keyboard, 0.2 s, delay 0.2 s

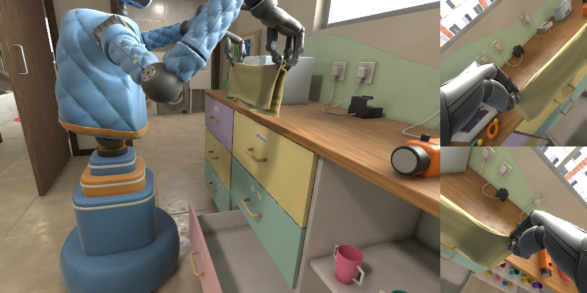R 166 -2 669, 10 99 2, 95 -10 28, 0, tips 18 39 122, 24 56 126, 6 54 126, -13 48 121. L 61 -2 1024, 11 99 -7, -99 11 1, 0, tips 19 -40 122, 24 -56 126, 6 -55 125, -13 -48 121. Camera 1021, 1 33 95, 100 -3 0

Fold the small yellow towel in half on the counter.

-
